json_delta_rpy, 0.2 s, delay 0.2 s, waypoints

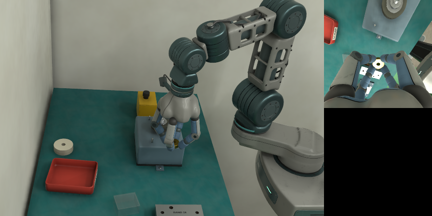R 469 42 152, 0 -1 -100, -91 41 0, 24, tips 0 -20 156, 22 0 156, 0 23 157, -21 0 157. Base. Camera 681 956 870, -15 -82 -55, -99 11 11

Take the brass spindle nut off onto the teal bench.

{"arm": {"position": {"x": -3.3, "y": 26.5, "z": -91.5}, "rotation": {"roll": 0.3, "pitch": 0.1, "yaw": -0.5}, "grip": 0.06, "thumb": {"thumb_x": 0.0, "thumb_y": 27.7, "thumb_z": -16.9}, "index": {"index_x": -41.8, "index_y": 1.0, "index_z": -31.9}, "middle": {"middle_x": -1.0, "middle_y": -44.9, "middle_z": -34.0}, "ring": {"ring_x": 42.9, "ring_y": 1.0, "ring_z": -32.9}}, "base": {"forward": 0.8, "left": 0.0, "turn_left": 0.0}}
